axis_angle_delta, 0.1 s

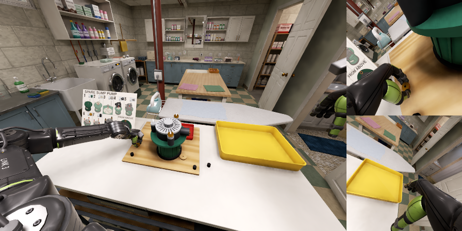R 578 -238 1209, -1 0 -100, 100 -4 -1, 96, tips 15 -12 123, 21 106 124, 4 106 125, -13 107 122, -28 104 102. L 441 468 889, -1 0 -100, -96 -27 1, 17, tips 16 -32 124, 23 -63 125, 6 -65 125, -10 -40 62, -21 -40 56. Base. Camera 101 43 1424, 74 39 -55, 47 -88 0

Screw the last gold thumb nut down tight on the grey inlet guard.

right position: 0.0 0.0 0.0
left position: 0.0 0.0 0.8; gripper: 0.2; thumb: 0.0 -1.1 -0.3; index: -0.1 0.5 -0.1; middle: 0.0 0.7 -0.2; ring: 0.0 0.0 -0.3; little: 0.0 0.0 -0.2
base: 0.0 0.0 0.0
